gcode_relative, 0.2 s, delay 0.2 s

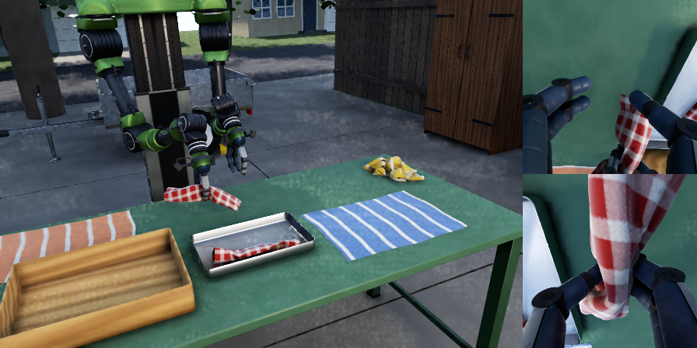R 588 -3 114, 0 0 -100, -100 0 0, 2, tips 0 -10 146, 12 9 147, -12 9 148. L 517 148 152, 14 0 -99, 98 14 14, 40, tips 0 29 146, 12 -28 147, -12 -28 146. Base. Camera 1758 -249 673, -86 33 -39, 38 92 -5

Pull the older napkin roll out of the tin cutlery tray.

T1 G91 G1 X0.0 Y0.0 Z0.0 A0.0 B0.0 C0.0 S0.0
T2 G91 G1 X0.0 Y0.0 Z0.0 A0.0 B0.0 C0.0 S39.7
M100 (base) -4.8 -2.5 0.0
